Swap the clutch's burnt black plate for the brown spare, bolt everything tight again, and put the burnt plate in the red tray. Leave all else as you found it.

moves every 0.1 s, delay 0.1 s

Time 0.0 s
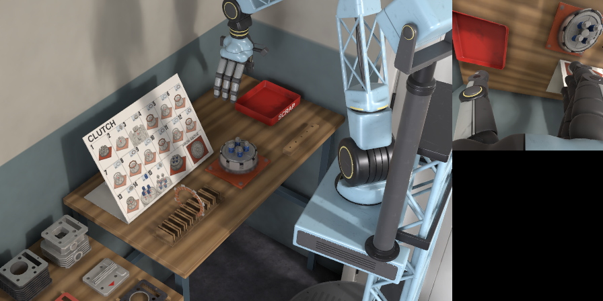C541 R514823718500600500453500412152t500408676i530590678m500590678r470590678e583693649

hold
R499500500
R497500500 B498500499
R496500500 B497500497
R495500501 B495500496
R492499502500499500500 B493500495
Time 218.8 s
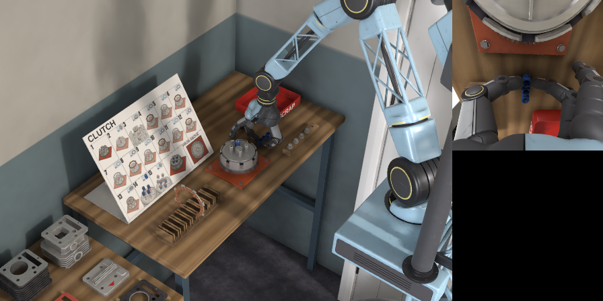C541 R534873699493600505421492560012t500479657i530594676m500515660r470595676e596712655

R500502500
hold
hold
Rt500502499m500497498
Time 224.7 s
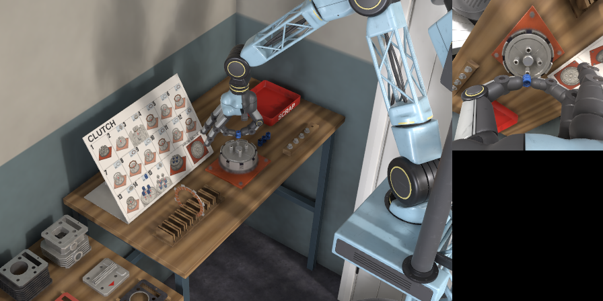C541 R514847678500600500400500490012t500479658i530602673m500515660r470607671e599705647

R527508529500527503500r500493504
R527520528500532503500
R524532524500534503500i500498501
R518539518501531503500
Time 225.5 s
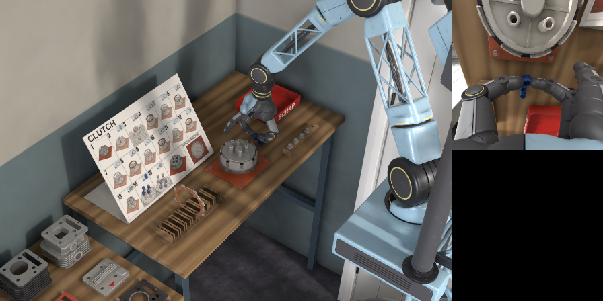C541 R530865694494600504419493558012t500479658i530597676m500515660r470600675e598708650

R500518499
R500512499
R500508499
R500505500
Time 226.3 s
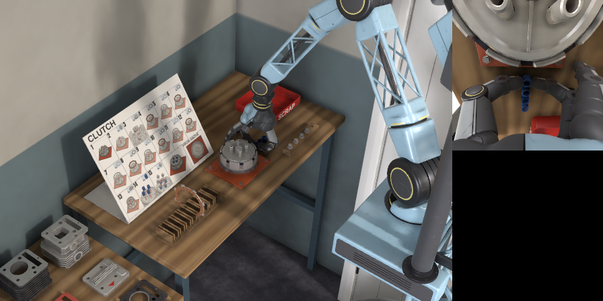C541 R530874694494600504421492560012t500480657i530597676m500515660r470599675e593712654

Rt500500499m500499500r500501500
Rt500499500m500501500r500501500
hold
R500499500t500499500m500501499r500499500
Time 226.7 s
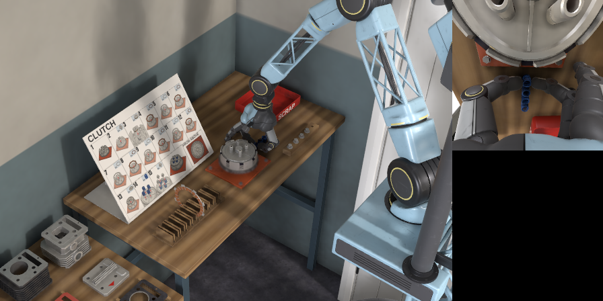C541 R530874694494600504420492560014t500479657i530597676m500516661r470600675e593712654

R500496500t500498500
R500492500500501500500t500494501i500502499m500505500r500501499
R500488500500502500500t500491502i500515492m500510500r500514492
R498483498500508500500t500494500i500520487m500508500r500516490
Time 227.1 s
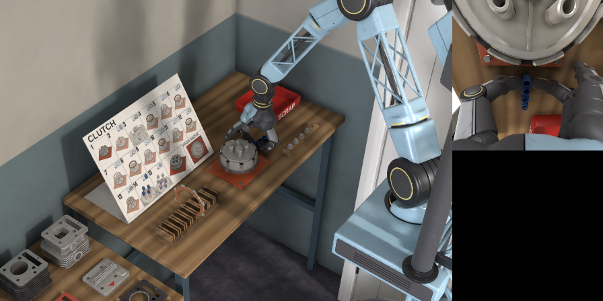C541 R530872694494600505421492560018t500477657i530597676m500518660r470599675e594711653

R497478495500516500500t500498500i500519487m500504500r500515490
R494471491499528499500i500511491r500510493e497484473
R492467488499539499500r500511491e494483468
R490466485499545499500t500501500
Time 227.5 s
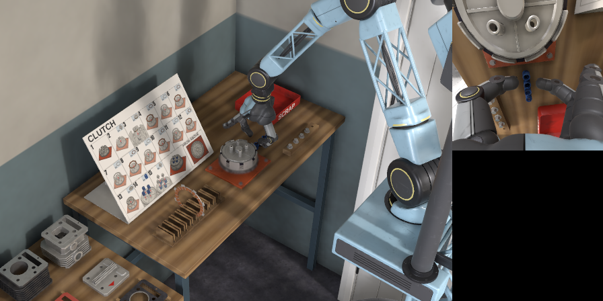C541 R529864692495600506436492576030t500472658i530613667m500525660r470616664e594706646

R489467483498547499500r500506495
R486473479498546499500i500506495
R484481476498544500500
R481490472499542500500
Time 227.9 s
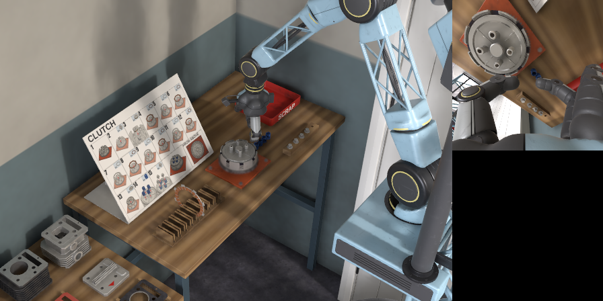C541 R525851686499600505495495600029t500473658i530615665m500525660r470625657e590700632

R480498470499540500500i500506495
R481503471499536500500
R487506479499526500500
R493505489499515500500i500505496
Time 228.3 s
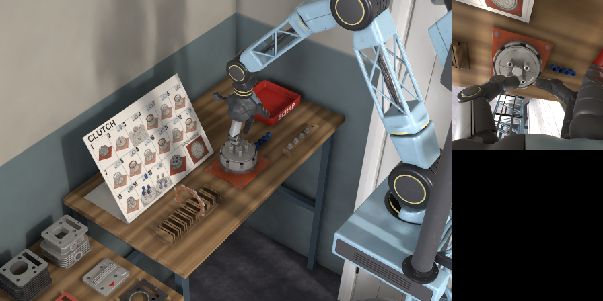C541 R517849674502600504550496587029t500473658i530618663m500525660r470625657e583699622

R497503496499506500500i500505496
R499501499i500505496
R500500500500500500500i500504496
hold
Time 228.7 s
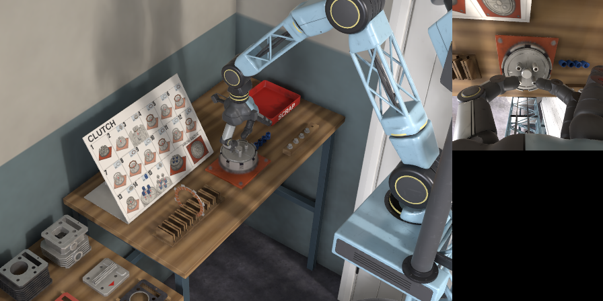C541 R515850671502600503561497579029t500473658i530622659m500525660r470625657e581700620

Ri500503497
R501503500i500505496
R501507500
R501513501i500503497
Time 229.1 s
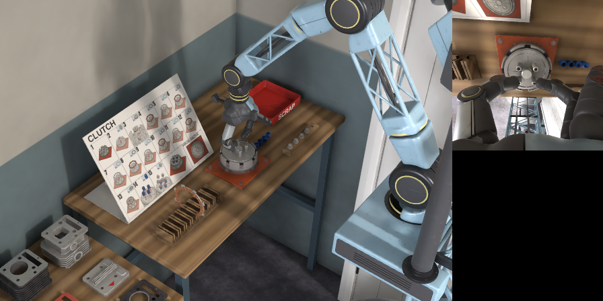C541 R515850671502600503561497579029t500473658i530622659m500525660r470625657e580700621

R500517501
R500517500
R500514500
R501510500
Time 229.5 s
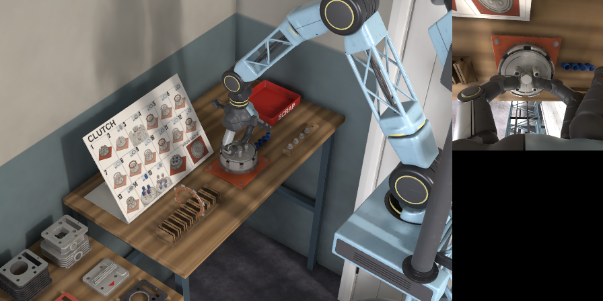C541 R515856671502600502561497579029t500473658i530625657m500525660r470625657e577703623

R501506500
R500503500
hold
hold
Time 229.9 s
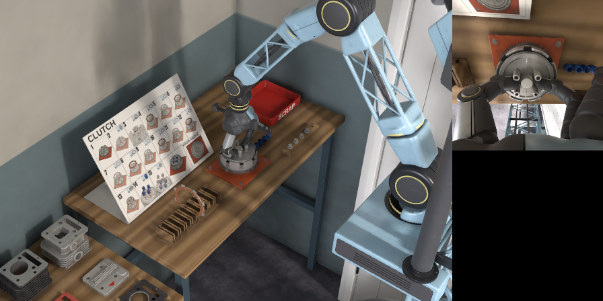C541 R515859671502600502561497579029t500473657i530625657m500525660r470625657e576704624

Rt500500501m500499500
Rt500504501m500495500
hold
Rm500495500
Rt500503500m500495500
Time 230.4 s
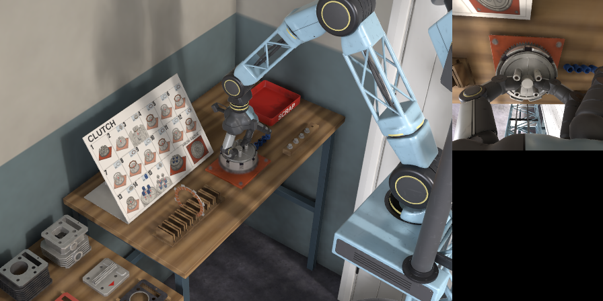C541 R515859671502600502561497579022t500476658i530625657m500521660r470625657e576704624

Rt500503498i500498502m500492496r500499501
Rt500509495i500493506m500482490r500496504
Rt500515491m500474483r500492507
Rt500515492i500492506r500491507
R500499500t500517492i500492506m500473484r500492506
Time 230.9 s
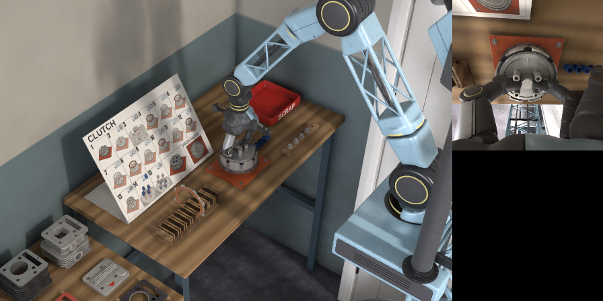C541 R515860671502600502561497579017t500477656i530619662m500518659r470620661e576704624

R500498500i500492506r500492506
R500495500i500492505r500492505
R500492500i500492505r500492505
R501489500i500492505m500473483r500493504
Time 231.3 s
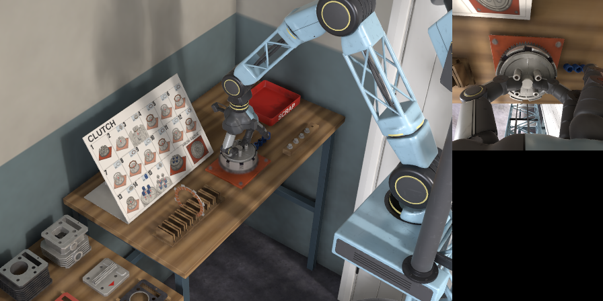C541 R515859671502600503561497579017t500478657i530610668m500518660r470609669e576704623

R501487500i500492505r500492504
R500487500i500492505r500492504e509494498
R500487501i500493504r500493504
R500487501r500493503
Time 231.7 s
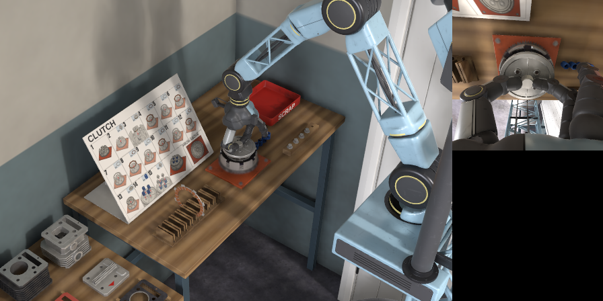C541 R515854671502600503561497579017t500478657i530601674m500518660r470600674e579702622

R500487500
R501487501500499500500
R500489502500498500500
R500490509500493500500
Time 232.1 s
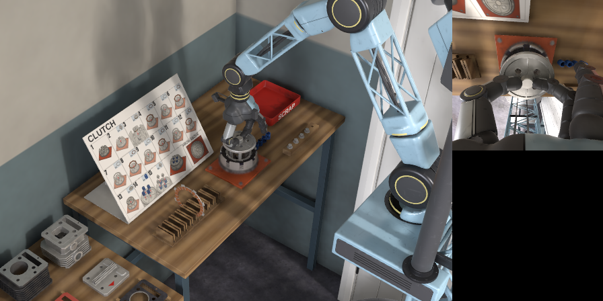C541 R515849672502600503561496579017t500478657i530598676m500518660r470594676e581700621

R501492517500486500500
R502495528501478500500
R503498535501472500500
R503500540501468500500
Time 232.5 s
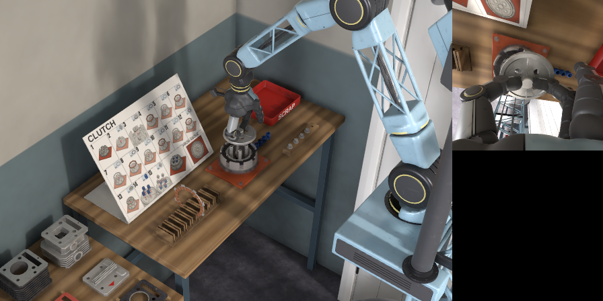C541 R516846680501600504541496591017t500478657i530598676m500518660r470594676e584700624

R503500542501467500500
R503502540501466500500
R503506537501466500500
R503512534502466500500e509513532
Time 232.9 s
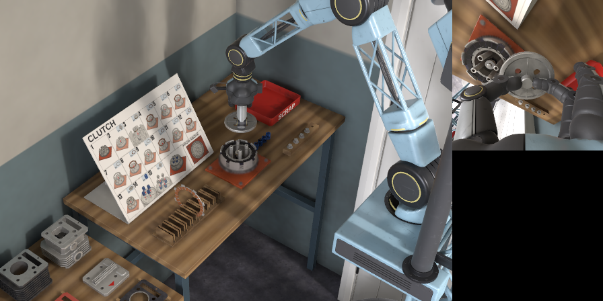C541 R517847696500600505495495600017t500478657i530598676m500518660r470594676e586703635

R502516530502467501500e509514532
R502520526501467501500
R502522524501466501500
R502524522501469501500
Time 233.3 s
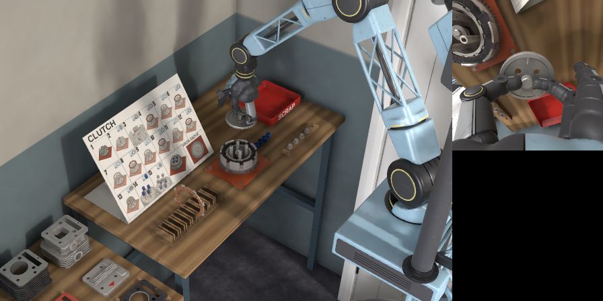C541 R518854708497600505449494586017t500478657i530598676m500518660r470594676e589709648

R502523520501473501500
R501523514501480501500
R501523509501487501500
R501522504500494500500
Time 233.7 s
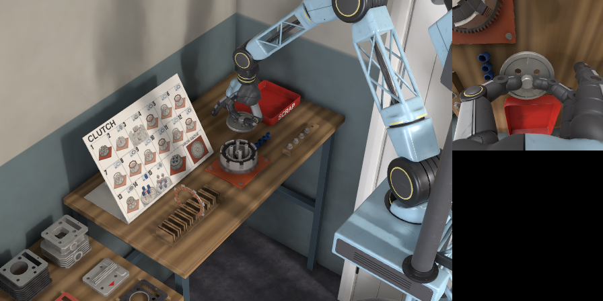C541 R518864715494600504423493563017t500478657i530598676m500518660r470594676e592717659

R500519501500498500500
R499517499
R500512499
R501508500
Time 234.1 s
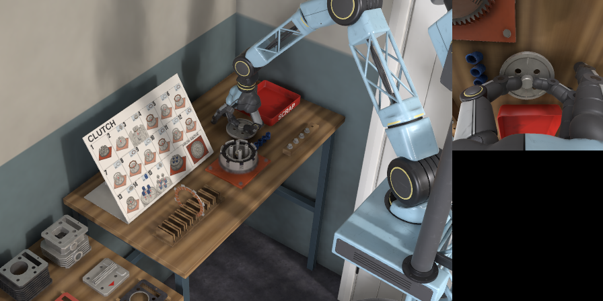C541 R518872715494600504421493560017t500478657i530598676m500518660r470594676e590722663

R501505501
R500503500
R500501500
hold
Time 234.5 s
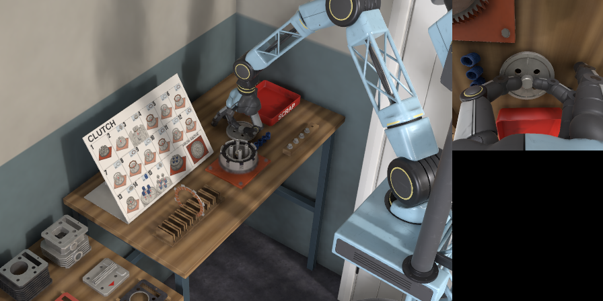C541 R518874716494600504421492561017t500478657i530598676m500518660r470594676e589723664

hold
R500500500t500514493i500499500m500476486
Rt500506497m500489495
Rt500499500i500501500m500499500
Ri500501500m500500499
R500499500t500499500m500500499
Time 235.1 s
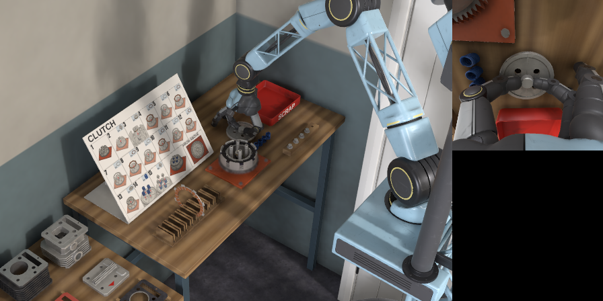C541 R518874716494600505421492561020t500477657i530598675m500520661r470594676e588723664

R500497500m500500499
R500494500t500498499m500501499
R500492500t500494500i500506497m500506500r500507497
R501491500t500491501i500514491m500510500r500516491
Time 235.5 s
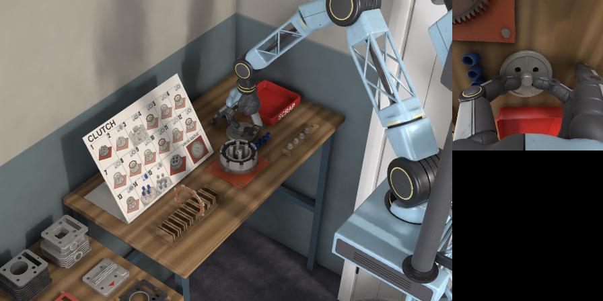C541 R518873716494600505421492561022t500475657i530598676m500521660r470594676e589723664

R501490500t500488502i500515491m500512500r500517491
R500489500t500488506i500514490m500512504r500516490
R499488499t500488511i500514489m500512509r500514491
R499487498t500489514i500511491m500508512r500512490
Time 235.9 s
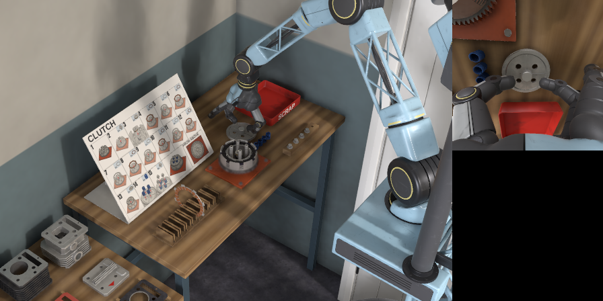C541 R518869716494600505421492561047t500463660i530614666m500534662r470613666e590720663

R500486496t500489513i500509493m500511514r500509493
R500485493t500489509m500511510
R499483490t500489505m500512506r500505496
R499480488499500499500t500489502m500512502r500503497e507489490
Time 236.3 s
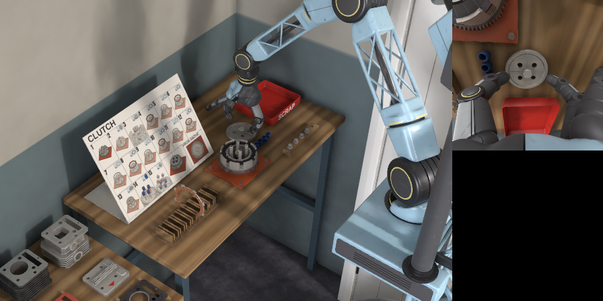C541 R518863714494600504421492561075t500450675i530625657m500548677r470623659e592717660

R499480486t500489500m500512501e506489490
R500480487499500499500t500487499m500512500r500502498e506489489
R499480486499500499500t500487499m500512500
R499480486t500487499m500512499
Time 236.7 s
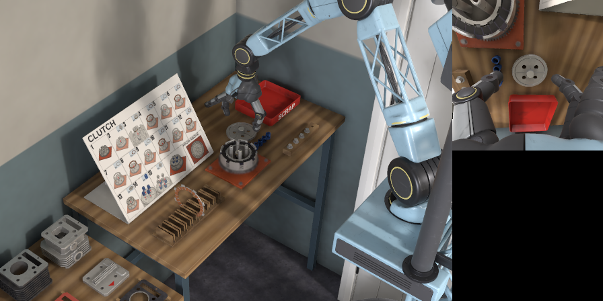C541 R518855708495600504421494561103t500436676i530625657m500562679r470622659e594712655

R499480487499500499500t500487500m500511500
R499480486499500498500t500492500
R499481485t500496500
R499485481499500499500
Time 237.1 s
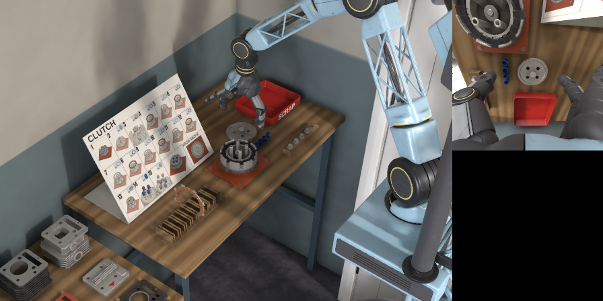C541 R517846703496600503421495561128t500423676i530625657m500574678r470623659e596708649

R499488478499500499500
R498493473
R497497469499500499500
R497499466499500499500
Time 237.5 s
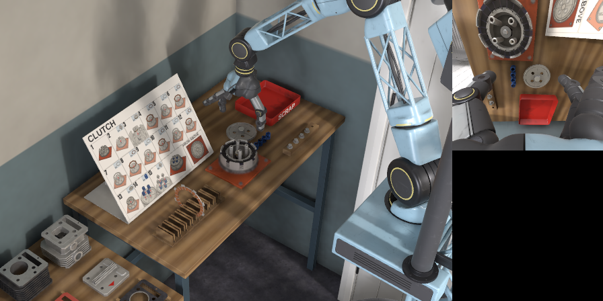C541 R517842693497600502421497561129t500423676i530625657m500575678r470623659e597704643

R497500466499500499500
R497501466499500499500
R498503468
R498505473499500499500
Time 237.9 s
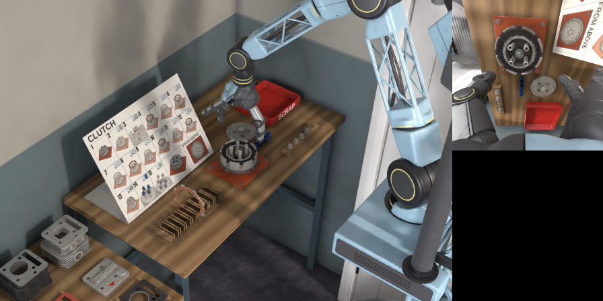C541 R515842679499600501421498561129t500423676i530625657m500575678r470623659e596701637

R499506479
R499507486499500499500
R500505492
R500503497
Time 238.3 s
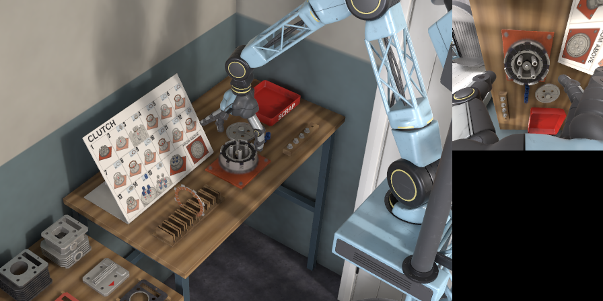C541 R515845671500600500421500561129t500423676i530625657m500575678r470623659e594700634

hold
hold
hold
R500503500
R500507500
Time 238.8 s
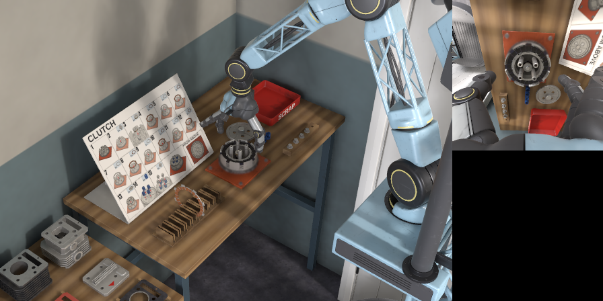C541 R515845671500600500421500561129t500423676i530625657m500575678r470623659e594700634

R499514500500500501500
R499519500e494507510
R500521500501500501500e493508510
R500521500
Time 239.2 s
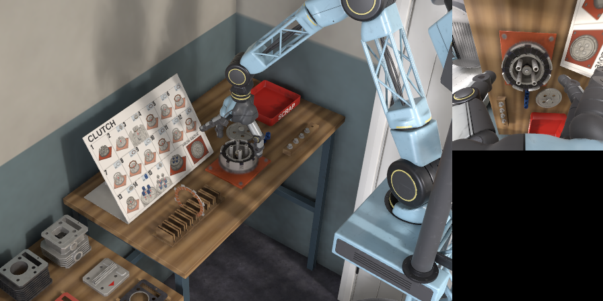C541 R514851671499600500421499561129t500423676i530625657m500575678r470623659e592702636

R500517500
R500513499
R500509500
R500505500
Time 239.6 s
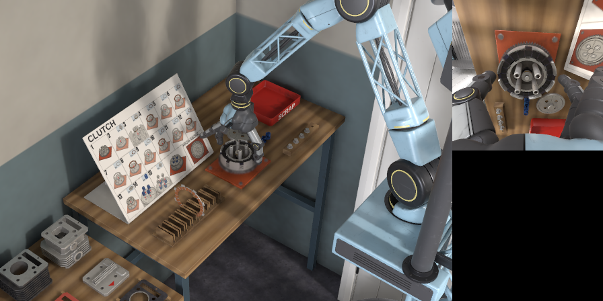C541 R514858671499600501421499561129t500423676i530625657m500575678r470623659e589705639

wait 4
Rt500502500r500502498
R500500500t500506500m500496500
hold
Rt500504500
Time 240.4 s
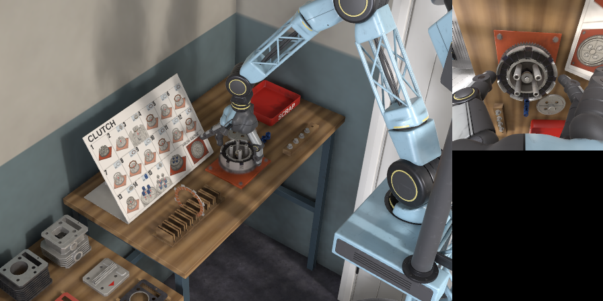C541 R514859671499600501421498561127t500424676i530625657m500574678r470622659e588705640

Rt500497500m500496500
Rt500497500m500496500
Rm500496500
Rm500496500
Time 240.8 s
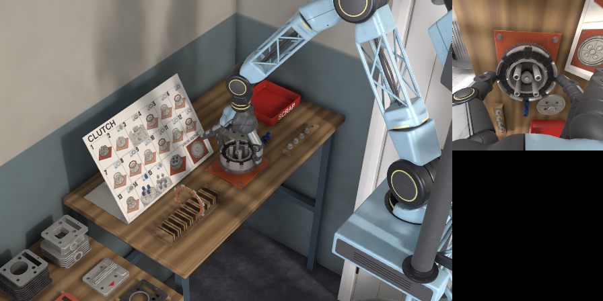C541 R514859671499600501421498561121t500425676i530625657m500569678r470622659e588705640

Rt500502500m500499500
Rt500505501i500499501m500495501r500501499
Rt500507501i500494505m500492501r500497503
Ri500491507r500494505
Ri500491507r500493506
Ri500492506m500492501r500493505
R500499500i500492505r500495504
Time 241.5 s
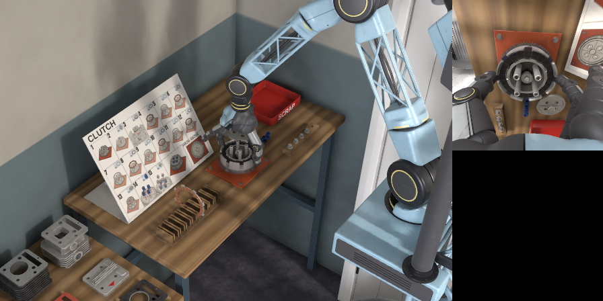C541 R514859671499600501421498561118t500426676i530617664m500568678r470617664e588705640

R500498500i500492505r500497502
R500497500i500492505
R500496500i500492505
R500495500
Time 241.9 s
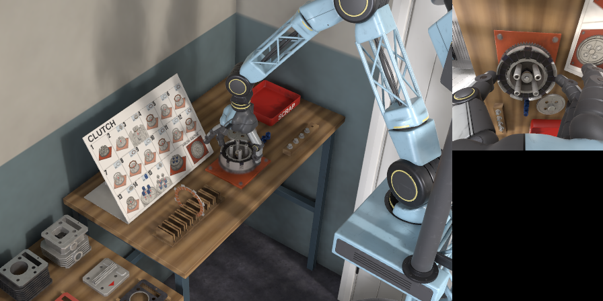C541 R514858671499600501421498561118t500426676i530608669m500568679r470609670e588705640

R500495500i500495503r500503498
R500495500
R500496500
hold
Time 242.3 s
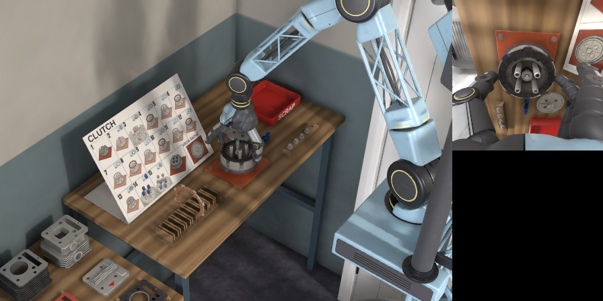C541 R514857671499600501421498561118t500426676i530601673m500568679r470609670e589704639

hold
hold
Ri500504498r500501499
hold
Ri500504498
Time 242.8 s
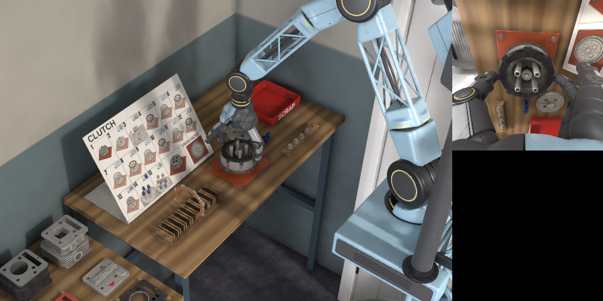C541 R514856671499600501421498561118t500427676i530602673m500568679r470610669e590704639

Ri500504498r500502499
Ri500504498r500502499
Rt500506501i500504497
Ri500504497r500501499
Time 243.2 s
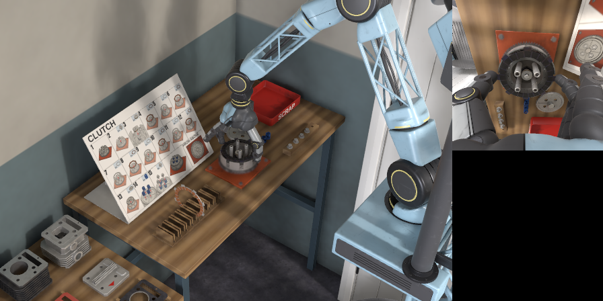C541 R514856671499600501421498561118t500426676i530608670m500567679r470610669e590704639

hold
hold
R500499500i500515488r500506495
R500498500r500507495
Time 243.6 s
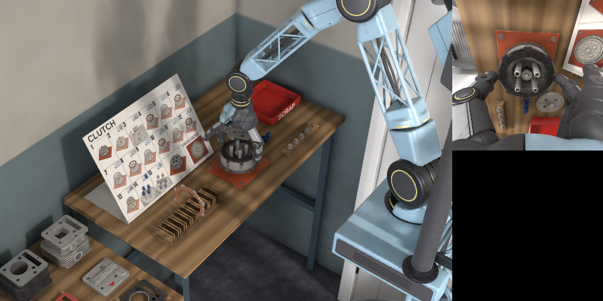C541 R514856671499600501421498561118t500427676i530611668m500568679r470606671e590704639

R500496500i500514489
R501493500
R501491500r500506495
R500489500r500506495
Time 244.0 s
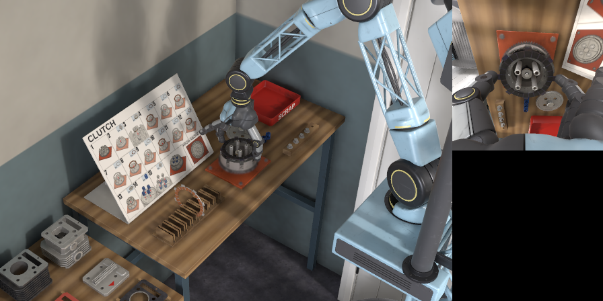C541 R514854671499600501421498561118t500427676i530626655m500568679r470610669e590703638

R500487502500502500500
R502485505500505500500
R505486511500510500500
R507488517500515500500
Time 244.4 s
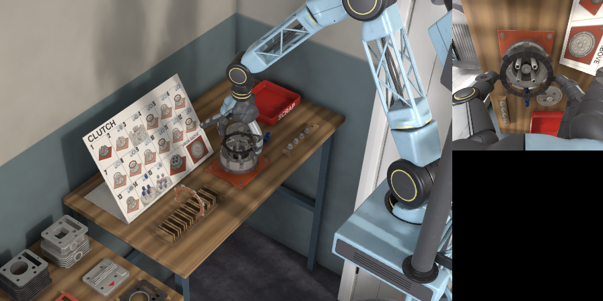C541 R515849672498600501424498565118t500427676i530627655m500568679r470610669e593701636

R509491526500520500500
R512492533500525500500
R515495540500529500500
R517498545500531500500
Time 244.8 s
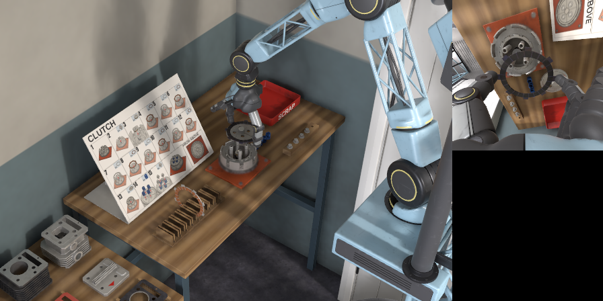C541 R519845683499600501447498585118t500427676i530627655m500568679r470610669e594700635

R518500548500532500500
R518500548500533500500e499508515
R518500547500533500500
R518500548501532500500
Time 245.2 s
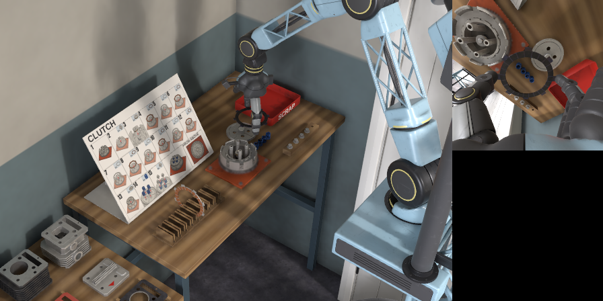C541 R527845702500600501491499600118t500427676i530627655m500568679r470610669e594703640

R517500548501532500500
R517500548500532500500
R518500548500532500500
R518501547501532500500
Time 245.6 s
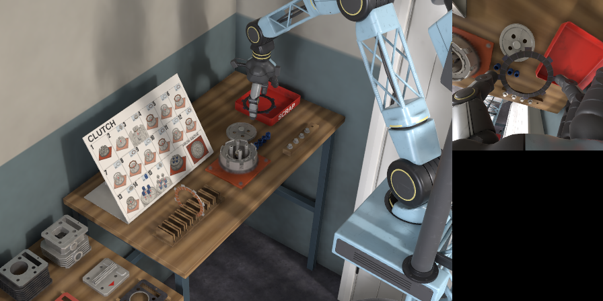C541 R534845722500600501536499593118t500427676i530627655m500568679r470610669e592707646

R516504545501533500500
R515508542501533499500
R515513539500532499500e491520520
R513517535501532500500
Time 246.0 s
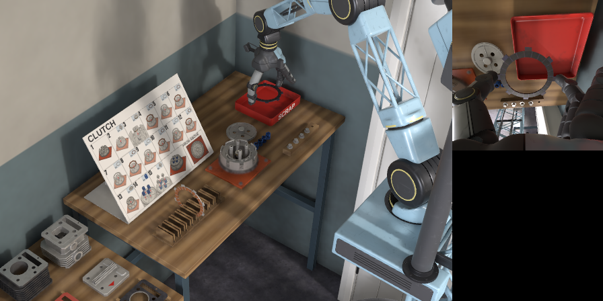C541 R541847740501600501574498567118t500427676i530627655m500568679r470610669e588714654

R512520530501530500500
R509521525501527500500
R507519519501523500500
R506515516501518500500
